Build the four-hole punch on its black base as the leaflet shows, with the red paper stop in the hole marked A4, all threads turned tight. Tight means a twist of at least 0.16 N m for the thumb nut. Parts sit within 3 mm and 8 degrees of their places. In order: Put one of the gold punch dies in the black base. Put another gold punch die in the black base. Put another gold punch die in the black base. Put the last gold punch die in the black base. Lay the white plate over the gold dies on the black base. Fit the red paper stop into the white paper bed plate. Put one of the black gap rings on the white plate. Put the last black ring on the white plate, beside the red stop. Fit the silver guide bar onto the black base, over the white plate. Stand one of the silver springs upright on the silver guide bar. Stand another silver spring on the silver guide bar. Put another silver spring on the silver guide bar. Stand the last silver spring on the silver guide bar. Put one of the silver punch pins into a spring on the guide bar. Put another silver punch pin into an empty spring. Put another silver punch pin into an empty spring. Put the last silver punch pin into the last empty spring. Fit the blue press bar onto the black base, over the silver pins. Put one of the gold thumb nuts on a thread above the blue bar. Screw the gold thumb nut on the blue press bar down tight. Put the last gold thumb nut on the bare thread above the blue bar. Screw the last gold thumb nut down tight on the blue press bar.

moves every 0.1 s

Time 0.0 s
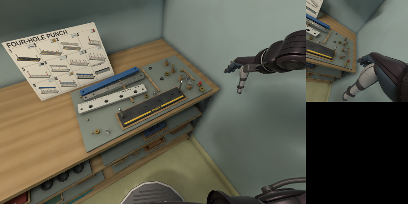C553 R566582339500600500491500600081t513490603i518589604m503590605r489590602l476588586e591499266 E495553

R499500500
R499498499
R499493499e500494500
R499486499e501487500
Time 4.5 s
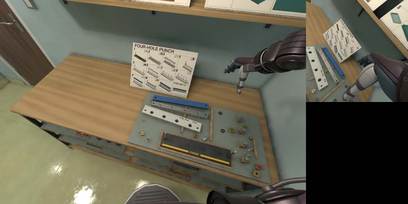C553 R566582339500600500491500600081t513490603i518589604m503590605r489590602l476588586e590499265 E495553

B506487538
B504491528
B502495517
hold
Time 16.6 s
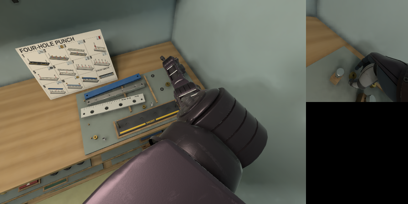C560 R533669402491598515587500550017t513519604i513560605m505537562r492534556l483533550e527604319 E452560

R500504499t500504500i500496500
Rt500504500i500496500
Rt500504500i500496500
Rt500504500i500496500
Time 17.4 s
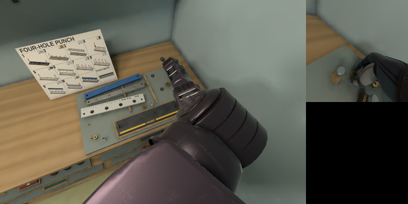C560 R533670402491598515587500550008t513525604i513554605m505537562r492534555l482533550e527604319 E452560

Rt501513496i502487496
R499499499m500500497l500500498
R499498499m500500497r500500498l500500498
R499495499r500500498
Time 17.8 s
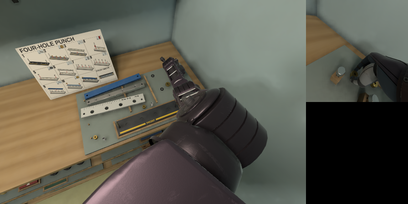C560 R533670402491598515587500550007t513526604i513553605m505537558r492534552l482533547e527604319 E452560

R500488499m500500497r500500498l501500498
R500477499500499500500
R497466494500495500500m500500498r500500498l500500498
R492457484500490500500m500500498r500500498
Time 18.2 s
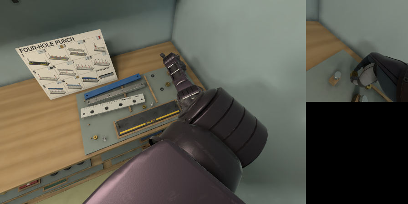C560 R533660401491598515585500553007t513526604i513553605m505537555r492534550l482533545e531606316 E452560

R486463469500486500500
R479479455500484500500m500500498r500501498l500501498
R475496446500483500500e524518455
R472504443499483500500e521515454
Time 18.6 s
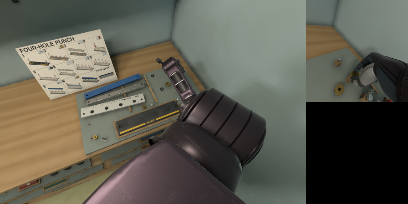C560 R525653384488598513572499570007t513526604i513553605m505537553r492534548l482534543e540613301 E452560

R472506442499483500500e519511456
R472507443499484500500r499501499l500501499e516509457
R472507443500484500500e515506458
R472507444500483500500e514503460
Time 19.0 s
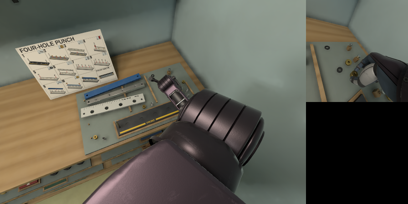C560 R514655362486598510555499583007t513526604i513553605m505537553r491535547l482535542e547617284 E452560

R472507444500483500500e513500461
R472507443499483500500e512499462
R473508445499484500500e510497465
R474509448499485501500e508496468
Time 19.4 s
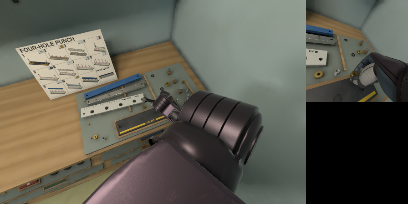C560 R504658341485599506535500594007t513526604i513553605m505537553r491535547l482535542e552617270 E452560

R479511458500488501500e506496474
R486513472500492500500
R492513486500496500500
R496510496
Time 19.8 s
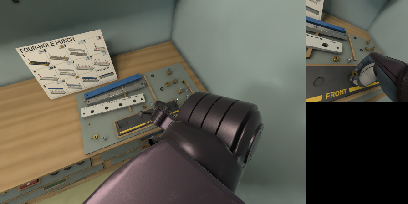C560 R499663331483599505526500597007t513526604i513553605m505537553r491535547l482535542e553616262 E452560

R498506499
hold
hold
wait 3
R499501500
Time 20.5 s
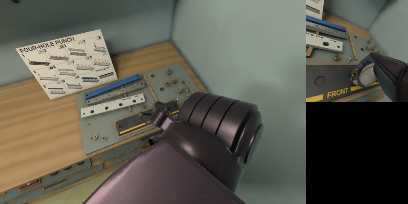C560 R499664331483598505526500597007t513526604i513553605m505537553r491535547l482535542e553616262 E452560

hold
hold
hold
R499502500
R500504500
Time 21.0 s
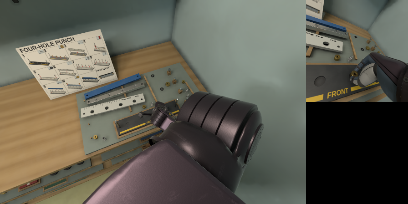C560 R499664331483598505526500597007t513526604i513553605m505537553r491535547l482535542e552616262 E452560

R500505499
R500504499
R499504499
R499503500
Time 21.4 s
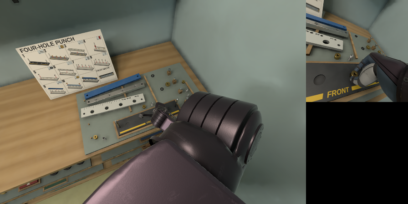C560 R500666331483598505526500597007t513526604i513553605m505537553r491535547l482535542e552616261 E452560

R499502500
hold
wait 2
Rt501506498i501494498
R499499500t499500500i500499500
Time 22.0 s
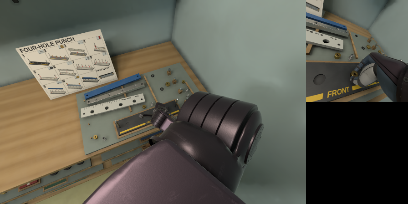C560 R500667331483598505526500597007t513526604i513553605m505537553r491535547l482535542e552616261 E452560

R499498500t500498500i500502500
R498496500t500496500i500504500
R495493502500497499500t500490500i500510500m500500502r500500501l500500501
R492490505499494498500t500490500m500500505r500498503l500498504
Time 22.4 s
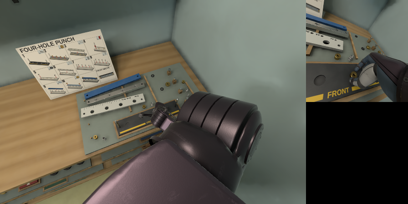C560 R499665331483599505525500597014t513521604i513558605m505537553r491535547l482535543e552616262 E452560

R491492507499488496500t500493500r500499505l500499503
R491495506499484495500m500500505l501498505
R493497504499481495500i499501500m500500505r500500502l500500503
R493498504500480495500r500500502e516491526
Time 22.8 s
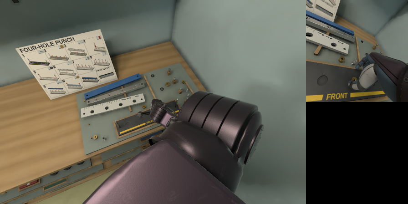C560 R496663333489599501506500600024t513514604i513564605m505537560r491534552l482533548e555615270 E452560

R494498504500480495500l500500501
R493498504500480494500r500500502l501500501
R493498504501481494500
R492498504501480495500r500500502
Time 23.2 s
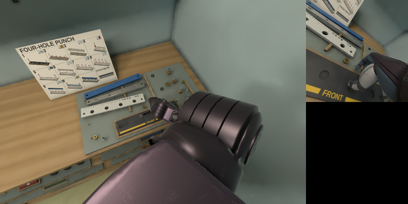C560 R494662335496600499482500598024t513514604i512565605m505537562r491534554l482533549e560611279 E452560

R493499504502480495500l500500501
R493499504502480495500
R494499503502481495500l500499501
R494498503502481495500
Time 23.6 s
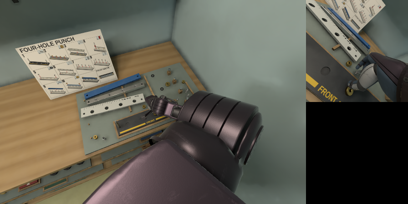C560 R492662336503600502454500589024t513514604i512565605m505537562r491534555l482533550e563607288 E452560

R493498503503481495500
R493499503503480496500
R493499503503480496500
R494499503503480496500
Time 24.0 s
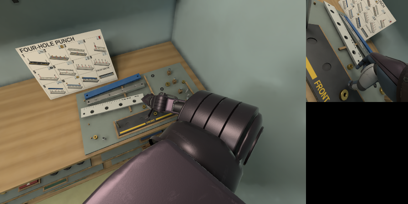C560 R490661338508599508432500574024t513514604i512565605m505537562r491534555l482533550e565602297 E452560

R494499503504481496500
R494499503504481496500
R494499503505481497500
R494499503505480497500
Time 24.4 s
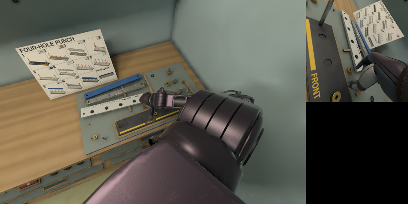C560 R488661340510598516416500554024t513514604i512565605m505537562r491534555l482533550e565597304 E452560

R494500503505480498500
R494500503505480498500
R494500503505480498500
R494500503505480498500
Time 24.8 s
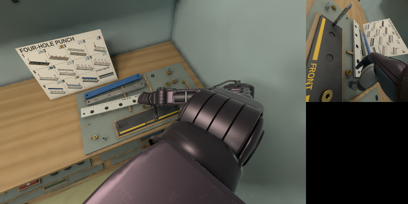C560 R486661341508597524405500532024t513514604i512565605m505537562r491534555l482533550e565592311 E452560

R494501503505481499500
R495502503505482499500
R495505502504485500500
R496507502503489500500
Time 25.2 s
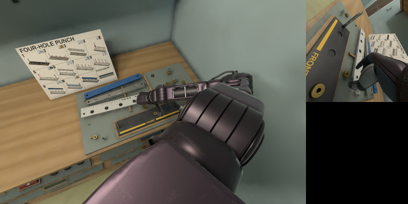C560 R484662343503594533400500507024t513514604i512565605m505537562r491534555l482533550e563588317 E452560

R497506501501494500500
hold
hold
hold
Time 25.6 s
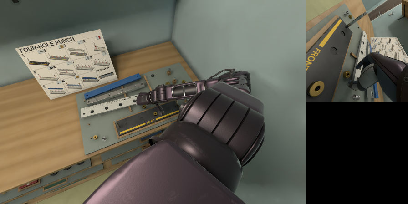C560 R483664343500594534400500500024t513514604i512565605m505537562r491534555l482533550e562587318 E452560

R499506499t500505500i500495500
R500513499
R499516499i500495500
R500513499t500504500i500495500
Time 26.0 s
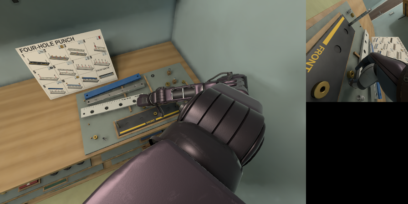C560 R483668343500594534400500500018t513518604i512560605m505537562r491534555l482533550e561590317 E452560

R499508499i500495500
R500504499t500503500i500495500
Rt500504500i501495500
Rt500504500i501495500
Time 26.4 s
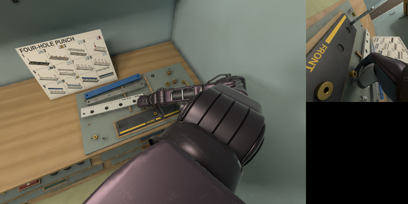C560 R483670343500594534400500500011t513522604i513554605m505537562r491534555l482533550e560591317 E452560

R499500500t500504500i501495500
Rt500499500i500499500
Rt500505499i500494498
Rt501510497i501490496m500500498r500500498l501500498
Rt501514496i502487495m500500497
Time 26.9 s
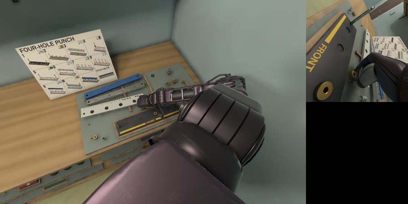C560 R483670343500594534400500500008t513523604i513552605m505537562r491534555l482533550e560591317 E452560

Rt501511497i502490497r500500497
Rt500507499i501495499m500500497l501500498
R499498499t500505499i500496499r500500498
R499496499m500500497r500500498l500500498
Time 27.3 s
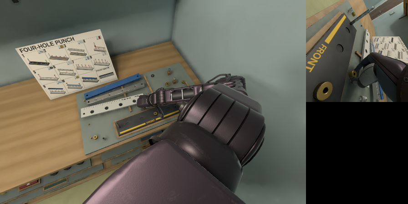C560 R483670343500594534400500500008t513524604i513552605m506537558r492534552l483533547e560591317 E452560

R501491499r500500498
R504484499m500500498r500501498
R512479497500504500500
R521480496500511500500l500501499
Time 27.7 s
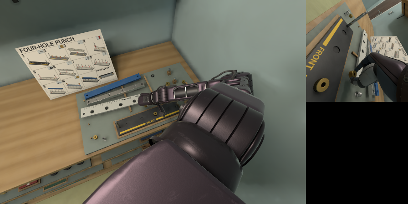C560 R485664343501594534400500501008t513524604i513552605m506537556r492534550l482533546e563587317 E452560

R529485495500516500500r500501499
R532489495501518500500t501507498i501493498m500500499
R532491495501519500500t501509498i502492498r500501498l500501499
R533493495500519500500t501510497i502490497m500500498l500501498
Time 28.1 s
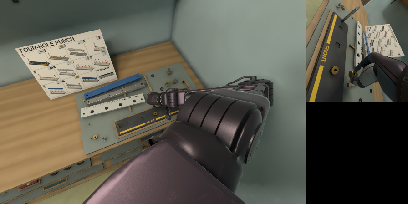C560 R499659341509594533404500527008t513524604i513552605m506537555r492535549l482534545e573585309 E452560

R534493495500519500500t501511497i502489497
R534494495501518499500t501512496i501488495r500501499e519496472
R532498495501519499500i501488496e515500470
R530506496501519499500t501513496i502487495
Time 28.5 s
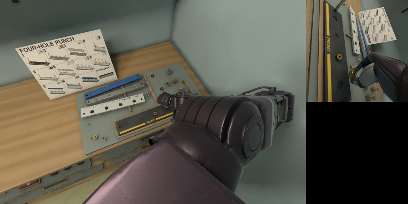C560 R512657339517594530414500550007t513525604i513551605m506537553r492536547l482535543e580584297 E452560

R523512497500515500500i502487496m500501499
R512516498500510500500t501511497i502489497
R503515499t500507498i501493498
R499511500t500506499i501494499m500499501
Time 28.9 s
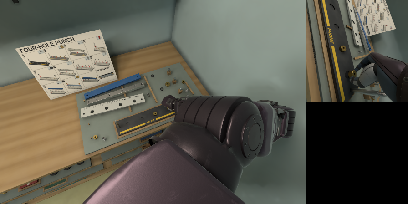C560 R517663339520594527420500560008t513525604i513552605m506538552r492536547l482535543e581589289 E452560

R498506500m500499502r500499501l501500501
Ri501494498
Ri501493498m500500502
hold
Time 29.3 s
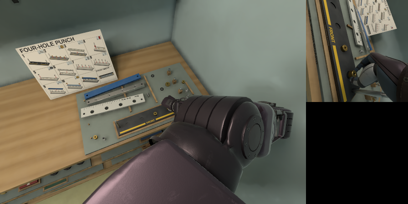C560 R517664339520594527420500560008t513524604i513552606m506537555r492535548l482535544e580590288 E452560

hold
R500502500501500501500
R501503499501500502500
R500504499501500502500
R499504499
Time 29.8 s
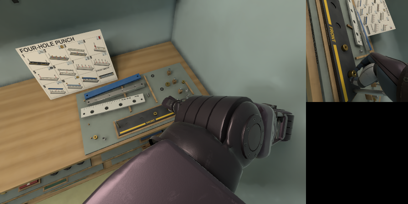C560 R518665339519594528420497560008t513524604i513552606m506537555r492535548l482535544e580590287 E452560

R499504500
R499504500
hold
hold
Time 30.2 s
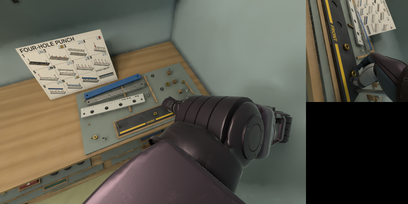C560 R518667339518594529420497560008t513524604i513552606m506537555r492535548l482535544e579592286 E452560

hold
R499499500t501505499i501495499r500500501
Rt500502500i500498500r500500501
R499498500t500499500i500501500r500500499
R499496500500501500500t500497500i500503500r500500499
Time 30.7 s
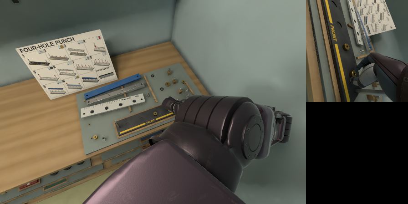C560 R518667339518594529420497560009t513523605i513553606m506537555r492535549l482535544e580591286 E452560

R497489500499503500500t500495500i500505500
R496483502499507501500t500489500i500512499m500500502r500500502l500499501
R497483509498512502500t500492500i499510499m500501503r500498503l500500503
R499488516497517503500t500495500m500500505r500499505l500499503
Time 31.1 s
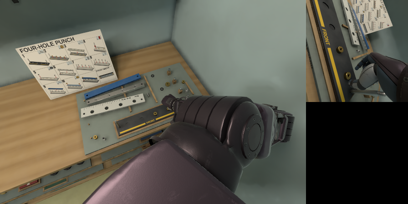C560 R517661340519595526426497567023t512515605i513563605m506537557r492535550l482534545e580591286 E452560

R500494520496519503500t500499500i500502500
R501497522496520504500m500499504r500500503l500500501
R502499522497519504500l500500501
R502499522497519504500r500500502l500500501
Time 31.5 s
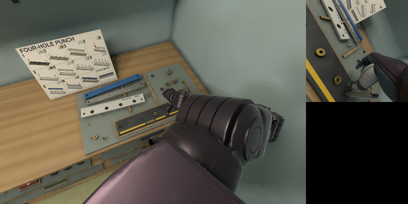C560 R518660347520597517443498582025t512514605i513565605m506537561r492534554l482534547e576595288 E452560

R502499521497520504500l500500501e487512507
R502499522498520504500l500500501
R502500521498519504500l500500501
R502500521499519504500
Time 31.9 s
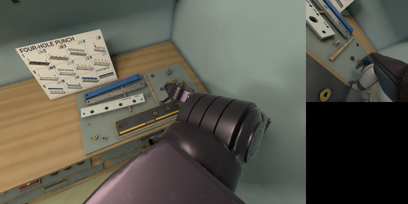C560 R519660355517598508466498594025t512514605i513565605m506537562r492534555l482534549e571600290 E452560

R504499521499520505500l500499501
R505499521499520505500
R507500520499519505500
R508500519500519505500
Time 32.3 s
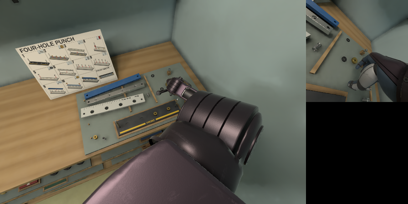C560 R521660364511599501496499600025t512514605i513565605m506537562r492534555l482533550e564605292 E452560

R509500518501519505500
R510499517501519504500
R512499517501520504500
R514499516501520505500
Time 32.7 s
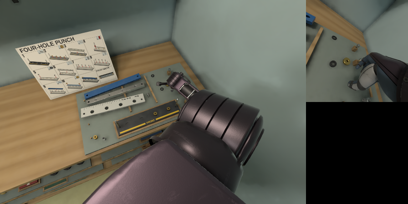C560 R524660370505600500519499598025t512514605i513565605m506537562r492534555l482533550e558608294 E452560

R515500515502520505500e489504506
R515500514502519504500
R516500513502519504500
R516500513502519504500
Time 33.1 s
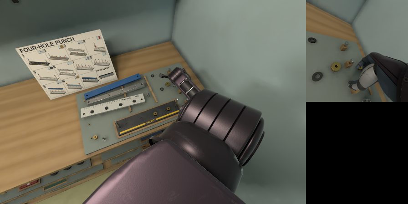C560 R531660377498600501547500588025t512514605i513565605m506537562r492534555l482533550e554610296 E452560

R516499513503520504500
R516499513503520504500
R515500512504519504500
R515500512504519503500
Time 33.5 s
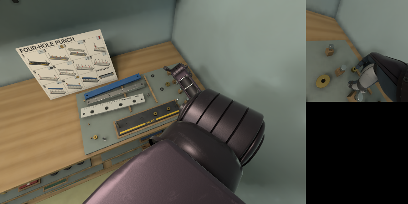C560 R537660383493600506568500573024t512514605i513565605m506537562r492534555l482533550e549611298 E452560

R515502512504519503500
R515503512504519503500
R512507510503515502500
R509509507502511501500
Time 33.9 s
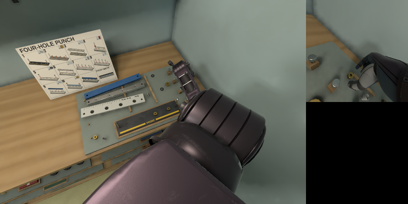C560 R543662388491599513584501554024t512514605i513565605m506537562r492534555l482533550e544612302 E452560

R504507503
R501502501501502500500
hold
hold
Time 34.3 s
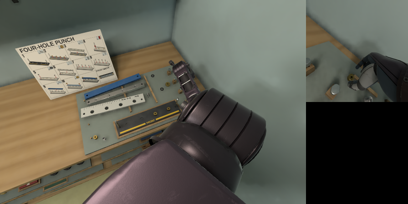C560 R544664389491599515587501550024t512514605i513565605m506537562r492534555l482533550e542611303 E452560

hold
R500506500t500505500i499495500
R501513500
R500515500t500505500i500495500
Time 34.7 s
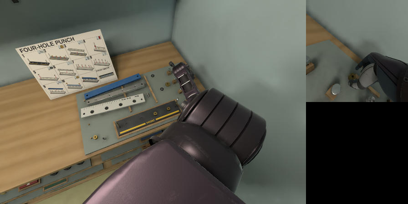C560 R545667389491599514587501550019t512518605i512561605m506537562r492534555l482533550e541611304 E452560

R500512499t500505500i500495500
R499508499t500505500i500495500
R499504499t500505500i500495500
Rt500505500i500495500
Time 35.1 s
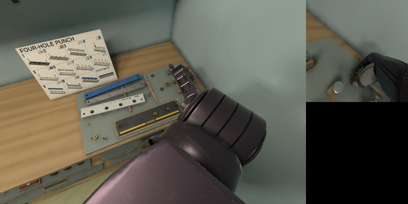C560 R545670389491599515587501550011t513523605i512555605m506537562r492534555l482533550e540612304 E452560

Rt500505500i501495500
Rt500505500i501495500
Rt500504499i500496499
Rt501508497i501491497m500500498r500500498l501500499
Rt501513495i502487495m500500497l501500498
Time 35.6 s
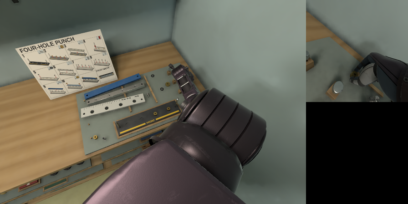C560 R545670389491599515587501550007t513525605i513553606m506537562r492534555l482533550e540612304 E452560

Rt501514495i502487495r500500497
Rt501515496i502487496m500500497l501500498
Rt501514496r500500498l501500498
Rm500500497r500500498
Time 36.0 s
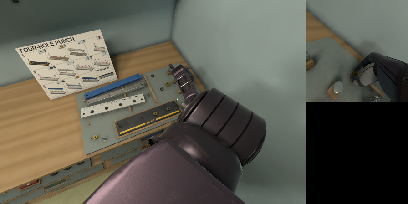C560 R545670389491599515587501550006t513526604i513553605m506537558r492534552l483533547e540612304 E452560

Rr500500498l500500498
R500499499
Rm500500498r499500498l500500498
hold
Rm500500498r500500498l500501499
